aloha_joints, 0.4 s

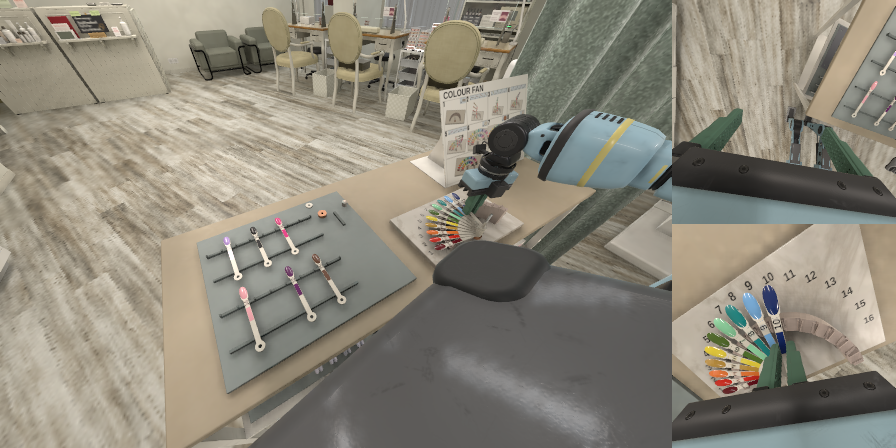R joints 120 103 -97 103 88 -83 25, 331 -613 63, -1 -1 -100, -42 -91 1, 9. L joints 146 59 -85 114 -67 108 -120, 423 287 301, 0 0 -100, 0 -100 0, 110. Torso joints 345. Base. Head -37 47. Camera 198 -48 485, 54 -41 -73, -61 -79 0
[2.550, 1.029, -1.480, 1.992, -1.164, 1.888, -2.102, 1.00, 2.097, 1.801, -1.688, 1.805, 1.532, -1.441, 0.437, 0.08, 0.345, 0.000, 0.000, 0.000, -0.652, 0.820]

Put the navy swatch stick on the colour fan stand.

[2.550, 1.028, -1.480, 1.992, -1.164, 1.888, -2.101, 1.00, 2.092, 1.787, -1.688, 1.789, 1.540, -1.454, 0.434, 0.22, 0.345, 0.000, 0.000, 0.000, -0.651, 0.820]
